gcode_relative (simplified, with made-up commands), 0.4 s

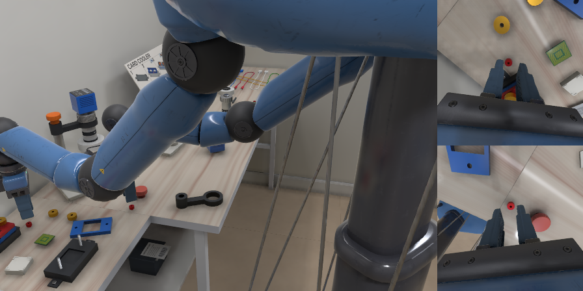R 502 208 52, -1 0 -100, 99 -16 -1, 24. L 590 455 53, 1 -2 -100, -99 17 -1, 24. Base. Camera -370 503 646, 74 -50 -45, -57 -82 -2

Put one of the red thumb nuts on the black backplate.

T1 G91 G1 X0.1 Y1.2 Z-0.2
T2 G91 G1 X2.4 Y6.2 Z-0.8 A0.5 B0.6 C0.0 S23.9
